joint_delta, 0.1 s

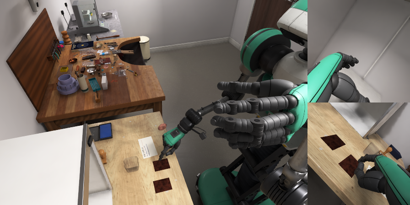R joints 4 12 -24 105 2 -55 13, 482 -72 23, 20 5 -98, 94 28 20, 0, tips 33 78 94, 29 110 121, 5 40 64, -10 37 59, -22 38 55. L joints 57 16 5 126 11 -87 77, 499 266 659, 86 -50 -11, -50 -81 -31, 96, tips 15 12 123, 21 -106 124, 4 -106 125, -13 -107 122, -28 -104 102. Torso joints 392. Camera 645 467 854, -13 -74 -66, -97 22 -5

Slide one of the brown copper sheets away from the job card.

R509513483483509521514500t500500500i500499500m500500500r500500500l500500500 L503500499499500498500500 T499
